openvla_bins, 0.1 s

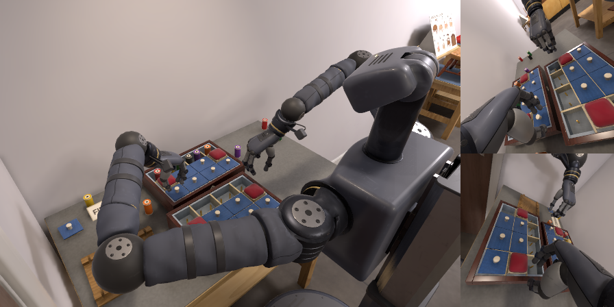R 97 51 986, 1 82 57, -97 15 -20, 29, tips 15 25 124, 23 69 125, 6 69 125, -10 40 66, -22 39 60. L -169 91 906, -1 79 61, -60 48 -64, 28, tips 15 -25 124, 23 -69 126, 6 -68 125, -10 -40 66, -21 -39 59. Base. Camera 776, 0 -80 -60

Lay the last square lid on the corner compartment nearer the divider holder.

128 128 128 128 128 128 79 128 128 128 128 128 128 128 128 128 128 128 128 128 128 128 128 128 128 128 128 128 75 128 128 128 128 128 128 128 128 128 128 128 128 128 128 128 128 128 128
